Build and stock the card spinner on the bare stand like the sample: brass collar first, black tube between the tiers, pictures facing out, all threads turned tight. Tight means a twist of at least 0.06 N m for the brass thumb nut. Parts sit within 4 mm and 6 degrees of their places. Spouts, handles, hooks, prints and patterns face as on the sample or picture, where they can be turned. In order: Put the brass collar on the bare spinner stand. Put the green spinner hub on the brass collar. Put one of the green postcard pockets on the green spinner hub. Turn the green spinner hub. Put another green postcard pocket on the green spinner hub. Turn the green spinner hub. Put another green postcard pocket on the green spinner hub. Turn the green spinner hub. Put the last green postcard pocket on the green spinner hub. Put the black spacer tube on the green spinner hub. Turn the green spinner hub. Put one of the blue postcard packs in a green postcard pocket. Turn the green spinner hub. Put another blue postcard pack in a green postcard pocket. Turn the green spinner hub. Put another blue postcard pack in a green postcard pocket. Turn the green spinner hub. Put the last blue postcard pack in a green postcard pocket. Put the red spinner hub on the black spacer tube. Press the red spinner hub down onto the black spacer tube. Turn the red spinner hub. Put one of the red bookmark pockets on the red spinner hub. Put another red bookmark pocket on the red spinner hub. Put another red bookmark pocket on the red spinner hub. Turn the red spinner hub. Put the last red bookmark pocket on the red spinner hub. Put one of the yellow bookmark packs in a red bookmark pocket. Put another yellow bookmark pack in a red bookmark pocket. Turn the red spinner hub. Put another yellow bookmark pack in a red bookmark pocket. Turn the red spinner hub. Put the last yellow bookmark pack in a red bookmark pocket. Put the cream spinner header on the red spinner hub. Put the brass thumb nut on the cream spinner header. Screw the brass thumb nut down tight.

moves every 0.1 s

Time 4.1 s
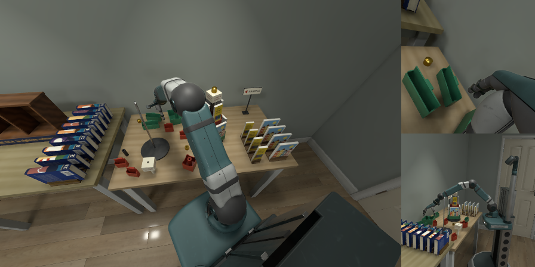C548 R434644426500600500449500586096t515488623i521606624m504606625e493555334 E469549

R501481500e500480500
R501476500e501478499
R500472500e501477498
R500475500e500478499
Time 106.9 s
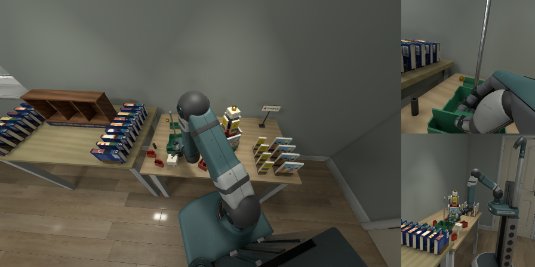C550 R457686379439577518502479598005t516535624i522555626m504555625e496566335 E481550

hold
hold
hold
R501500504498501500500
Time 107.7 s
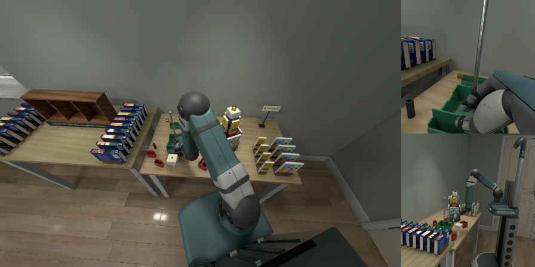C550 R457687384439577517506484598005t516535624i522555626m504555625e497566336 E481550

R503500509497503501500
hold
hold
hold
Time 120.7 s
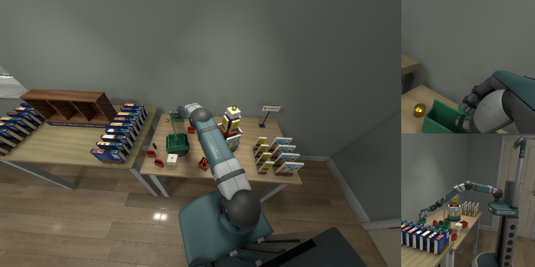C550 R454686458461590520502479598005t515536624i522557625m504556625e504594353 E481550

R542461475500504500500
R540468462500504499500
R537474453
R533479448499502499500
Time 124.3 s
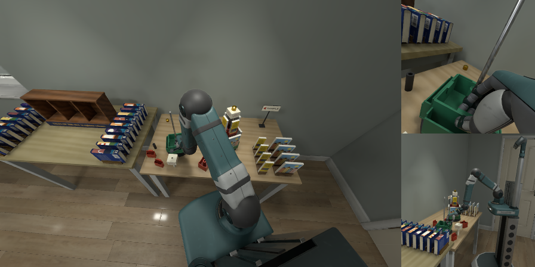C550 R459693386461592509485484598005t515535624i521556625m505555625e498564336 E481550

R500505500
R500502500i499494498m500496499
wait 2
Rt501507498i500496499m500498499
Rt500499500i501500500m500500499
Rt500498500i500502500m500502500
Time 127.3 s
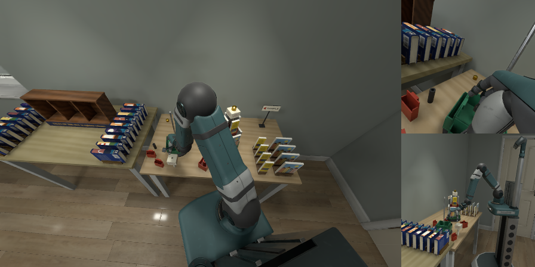C550 R451677375459591503478487597065t515493624i516603625m506543581e500551322 E481550

Ri499503499m500500493
hold
hold
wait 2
R490501503499499500500t500512502i499488502
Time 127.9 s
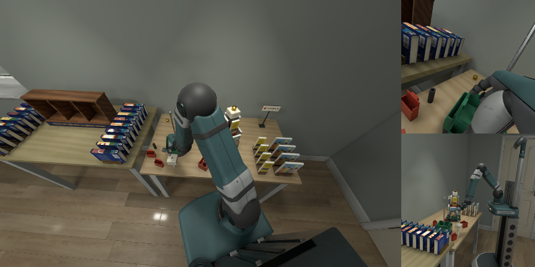C550 R451677375459591503478487597072t515488623i516606624m506543574e500551322 E481550

R478502508498499501500t500517502i499482502
R464507517496499501500i500485501
R457512525494500501500t500510500i500489500
R458520533494502502500t500509500i500489500
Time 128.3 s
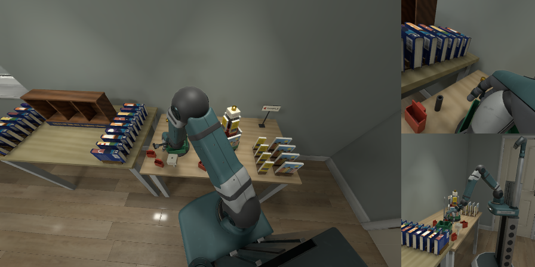C550 R438680381458591498477492597045t515505625i515587626m506543574e494557325 E481550

R464527537494504502500t500510500i500489500
R475530535495505502500t500510500i500489500
R484529530496505502500t500509500i500495500
R492523522498504501500t500508500i500494500
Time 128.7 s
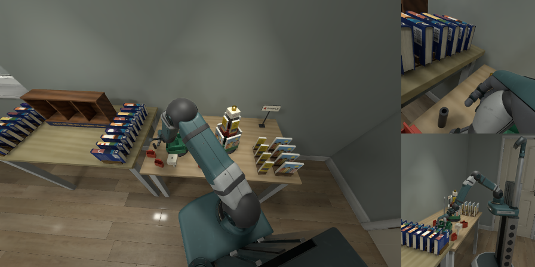C550 R425691394456590493484499599027t515517625i515574626m506543574e487572333 E481550

R497515515t500499499i500496499
R500507508500501500500t501504499i501490499m500500499
Rt500503499i500497499m500501500
Rt501508499i501495499m500501499
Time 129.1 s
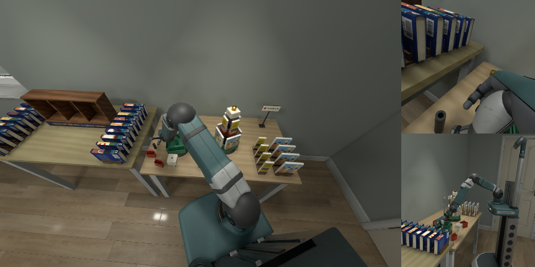C550 R424695398456589493485500599019t515521624i516567625m506543573e486577336 E481550

Rt500502500i500503500m500500501
R499501500t500502500i500499500m500500501
R492503498500499501500t499499501i499504501
R484505497500498501500
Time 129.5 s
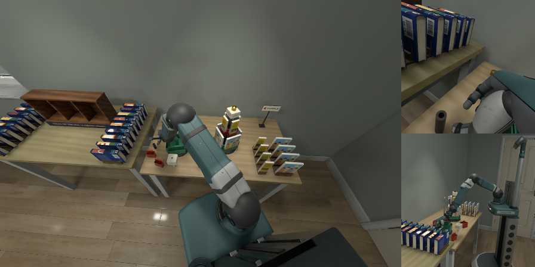C550 R423696398455589493485500599016t515524624i516568625m506543574e485577336 E481550

R479508497500497500500
R479512496500497500500
R485516497
R493518499
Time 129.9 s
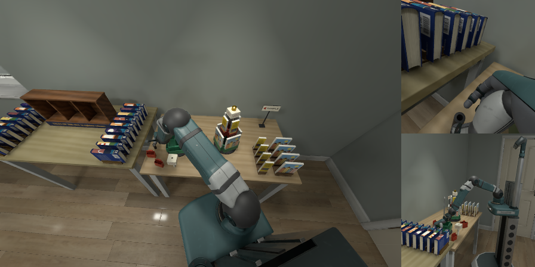C550 R415701397455589491481500598018t515524625i515570625m506544574e481583336 E481550

R498517500
R500514499
R500508499
hold
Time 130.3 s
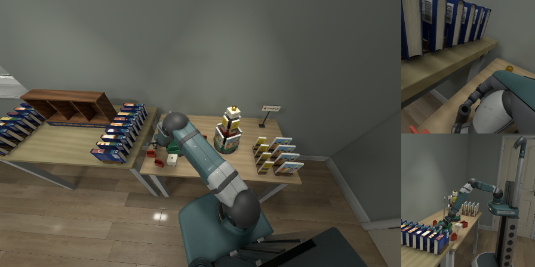C550 R415707396455589491481500598018t515524625i515570625m506544574e480588337 E481550

hold
R500500500500500500500t500506500i500495500
hold
Rt500506500i500495500
R501500500t500505500i500495500
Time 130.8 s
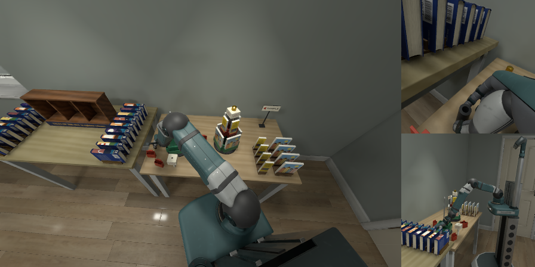C550 R414707396455589491481500598011t515529625i515566626m506544574e480588337 E481550

Rt500505500i500495500
Rt500505500i500494500
Rt500502499i500498499
Rt501506498i501494498m500500499
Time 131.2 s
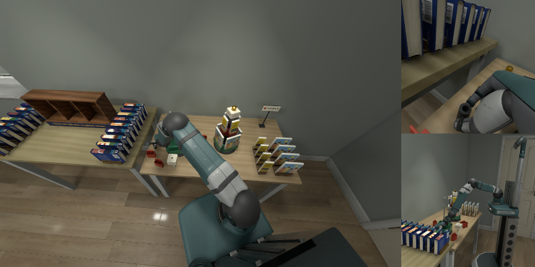C550 R415707396455589491481500598006t515532625i515562626m506544574e480588337 E481550

Rt501511496i502489496m500500497
Rt501514496i502487496
R500499500m500500497
R500493500m500500497
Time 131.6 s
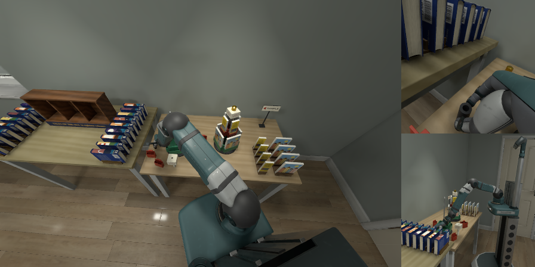C550 R415706396455589491481500598004t515533624i516562625m506544571e480588337 E481550

R500484500m500500497
R503468499m500500497
R506453498
R508441499500501500500m500500497
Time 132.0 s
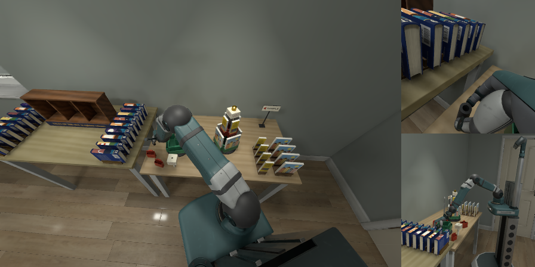C550 R416691396455589492482500598004t515533624i516562625m506544567e483578334 E481550

R510436501500501500500
R511434503500502500500m500500497
R512434503
R514434503500502499500m500501498
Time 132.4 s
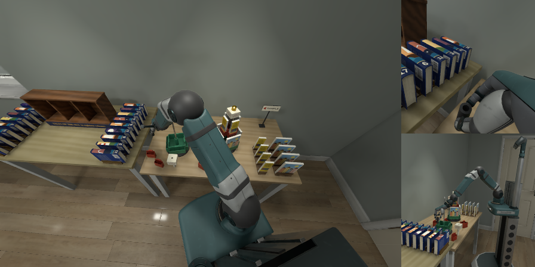C550 R421664397455589493484499599004t515533624i516562625m506544564e492559326 E481550

R516434504500502499500
R518435504500503500500
R521436502499503500500
R524438501499504500500
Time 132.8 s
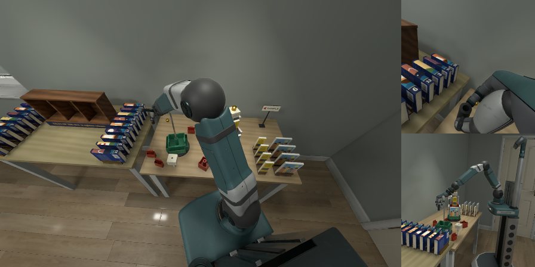C550 R429637399454589495489500599005t515533624i516562625m506545563e504545316 E481550

R527439500500504500500
R532441499500504500500
R537445498500505499500
R541455499499506500500
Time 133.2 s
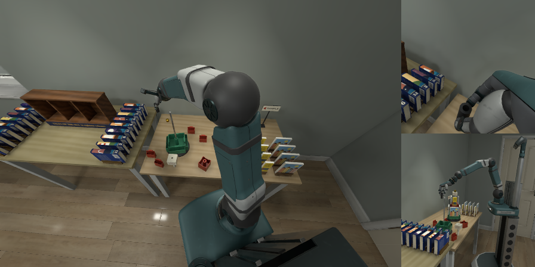C550 R443613398454589499496499600005t515533624i516562625m506545563e516536304 E481550

R544467500500507500500
R538488500500506500500
R529506500499505499500
R518515501499503499500
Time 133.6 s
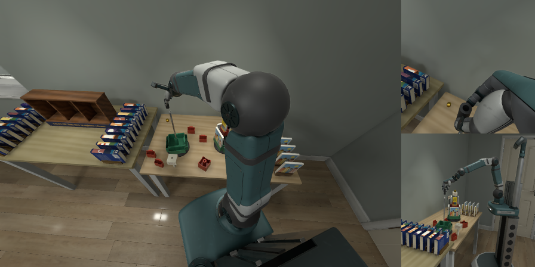C550 R457609398454589502504500600005t515534624i516562625m506545563e523533296 E481550

R509515500
R505510499
hold
hold
hold
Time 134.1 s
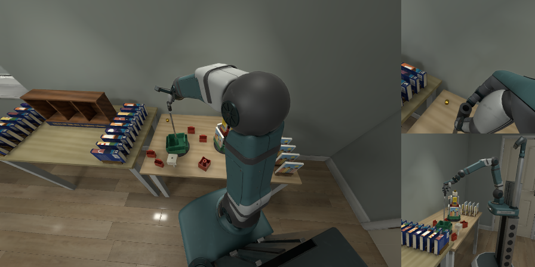C550 R459612398455589502505500600005t515534624i516562625m506545563e523533296 E481550

R498502501
R496505502
R496506503501500500500
R499506503
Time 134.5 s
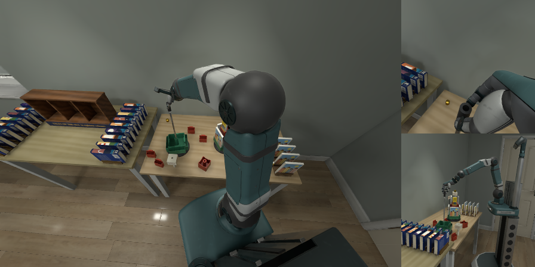C550 R458614399454589502504499600005t515534624i516562625m506545563e523533298 E481550

R500507501
R500508500
R500508500500500500500
R500507500
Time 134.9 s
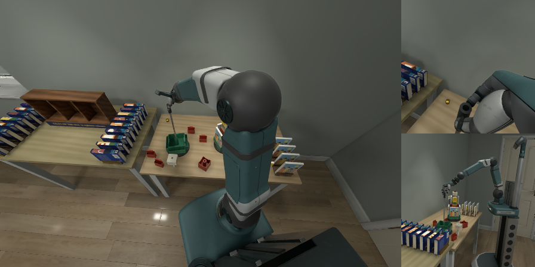C550 R458617399454589503504499600005t515534624i516562625m506545563e522534299 E481550

hold
hold
hold
R501511500
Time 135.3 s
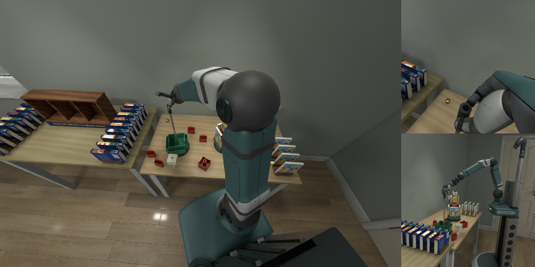C550 R458618399454589503504499600005t515533624i516562625m506545563e522534300 E481550

R501523500
R500535500
R500542500
R500548500
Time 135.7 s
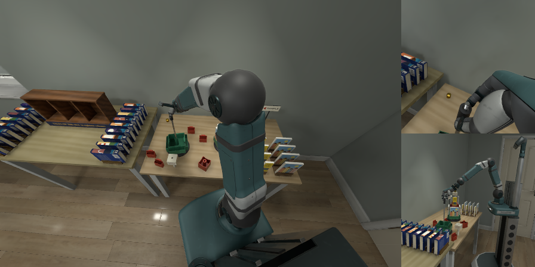C550 R458634399454589502504499600005t515533624i516561625m506545563e519536305 E481550

R500549501
R500549500
R501549500
R501549500
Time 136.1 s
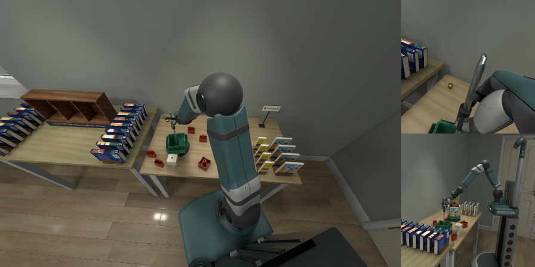C550 R458655399454589502504500600005t515533624i516561625m506545563e513542316 E481550

R501547500
R500545500
R500542500
R501533500
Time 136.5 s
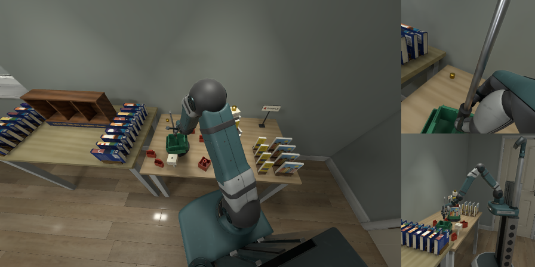C550 R458673399454589502504500600005t515533624i516561625m506545563e507552327 E481550

R501523500
R501516500
R500511500
hold
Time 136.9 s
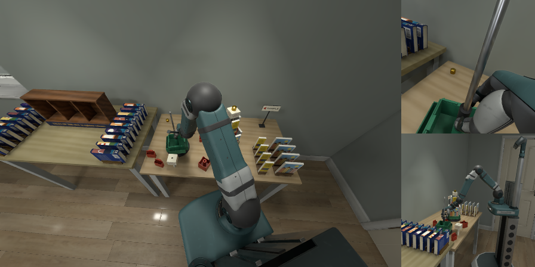C550 R458679399454589503504499600005t515533624i516561625m506545563e504557331 E481550

R501502500
hold
hold
R500500500
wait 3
R500500500
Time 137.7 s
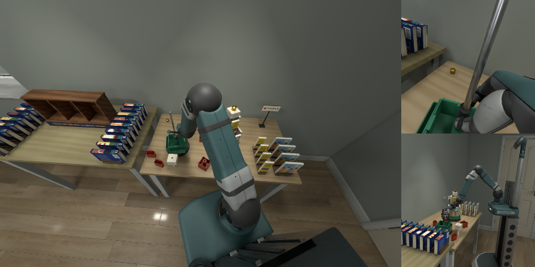C550 R458679399454589503504499600005t515533624i516561625m506545563e504556332 E481550

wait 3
Rt502512496i502488496m500500499
R500501500t501506498i501494498
Rt500499500i500501500m500500501
R500501500t500498500i500502500m500500501
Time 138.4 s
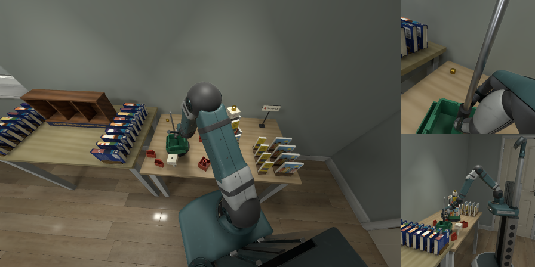C550 R458679399454589503504499600007t515532624i516563625m506545563e504557332 E481550

Rt500496500i500504500
Rt500488500i500511500m500500502
R501498500t500483500i500516500m500499506
R507490499500502500500t500488500i500511500m500498508
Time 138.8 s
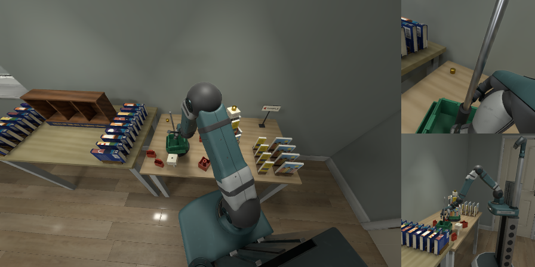C550 R458678399454589503504499600027t515518625i516576625m506544568e504556331 E481550

R516483499500503500500m500499507
R529486497504503500500
R538496494508503500500m500500502
R538512487511502500500
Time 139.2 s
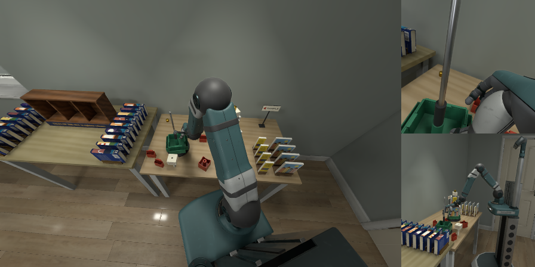C550 R471674397454588511509492599030t515515624i516578625m506543573e510552329 E481550

R533523481512500499500m500500501
R526529480513498498500
R519530483512498498500
R509531491509498499500
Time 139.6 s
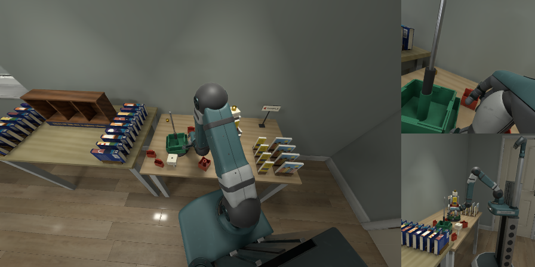C550 R481686390456586526507475597031t515515624i516578625m506543574e510560338 E481550

R500531499506498499500
R494528504503498499500
R493521507501499500500
R498511511498502502500
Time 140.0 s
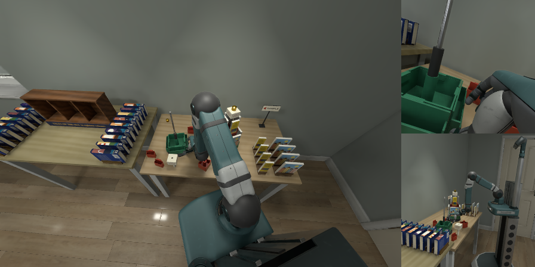C550 R479697392456585528505471596031t515515624i516578625m506543574e506573346 E481550

R504505515496505503500
R510502518494507503500
R512502520492508503500
R510502522491508504500
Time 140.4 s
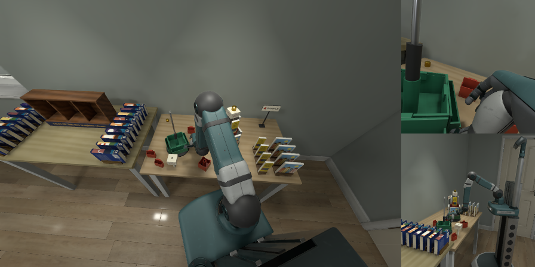C550 R482698400454586524515481597031t515515624i516578625m506543574e509573347 E481550

R509502523492508504500
R507502524492508504500
R505502524491508504500
R503502521492507504500
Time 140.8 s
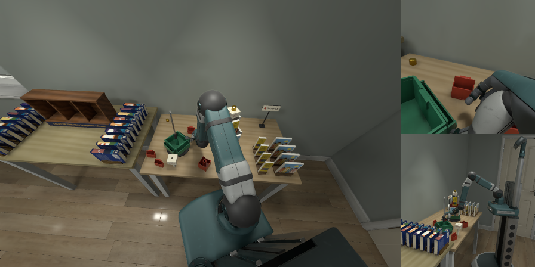C550 R484699410451585519527495596031t515515624i516578625m506543574e512573348 E481550

R502500516495505503500
R507493507497503501500
R512485499499503500500
R513482495
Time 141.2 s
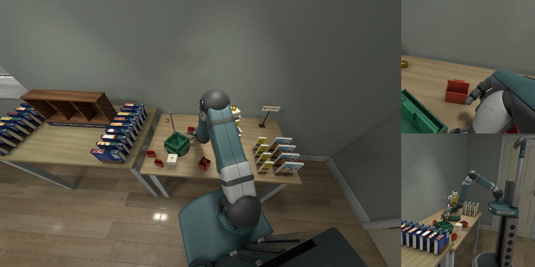C550 R487695412450585518532499595031t515515624i516578625m506543574e514570347 E481550

R510485496500502500500
R506492498
R502497499
hold
hold
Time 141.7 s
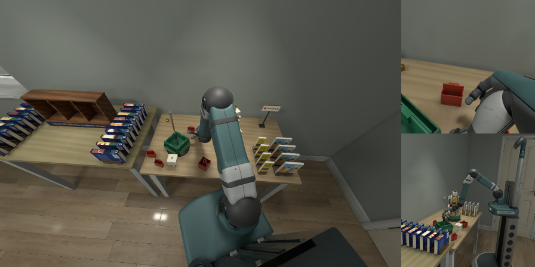C550 R489692411451585519533499594031t515515624i516578625m506543574e516566345 E481550

hold
hold
R504489498500499499500
R508476494501499498500
R513460489502498496500
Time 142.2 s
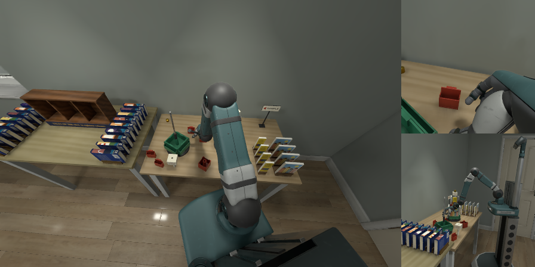C550 R491686409452586519532497595031t515515624i516578625m506543574e517562342 E481550

R518450485502498495500
R523445480501498494500
R526445476501498493500
R528447473502497492500
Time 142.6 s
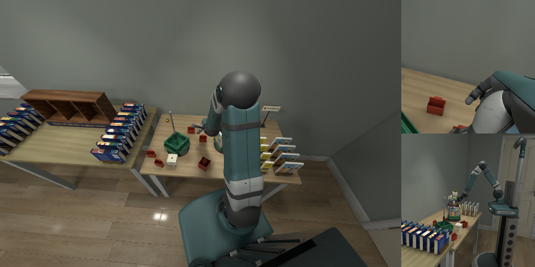C550 R501663401460589520529492595031t515515624i516578625m506543574e524544324 E481550

R530449470502497491500
R533453468501497490500
R537456467501498489500
R541460468501498487500
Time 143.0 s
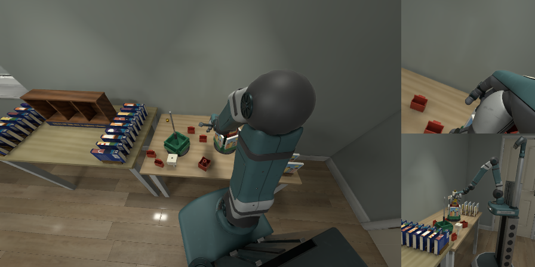C550 R516644388473594522524485596031t515515624i516578625m506543574e532532297 E481550

R545463471501497485500
R549466477501497483500
R554469483500498481500
R559474493499498480500
